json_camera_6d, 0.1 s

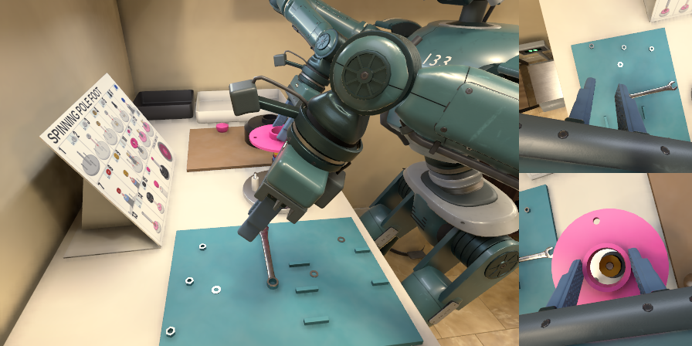R 50 -103 747, -51 76 40, -11 -52 85, 57. L -6 56 377, -48 66 57, 30 -49 82, 27. Base. Camera 477, 0 -86 -52
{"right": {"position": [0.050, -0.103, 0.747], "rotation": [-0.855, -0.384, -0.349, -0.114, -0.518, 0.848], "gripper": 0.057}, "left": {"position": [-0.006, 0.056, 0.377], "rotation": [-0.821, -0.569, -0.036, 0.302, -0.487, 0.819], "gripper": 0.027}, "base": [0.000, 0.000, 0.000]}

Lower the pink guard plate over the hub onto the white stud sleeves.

{"right": {"position": [0.050, -0.102, 0.748], "rotation": [-0.855, -0.388, -0.345, -0.110, -0.514, 0.851], "gripper": 0.047}, "left": {"position": [-0.005, 0.056, 0.377], "rotation": [-0.821, -0.570, -0.036, 0.302, -0.488, 0.819], "gripper": 0.027}, "base": [0.000, 0.000, 0.000]}
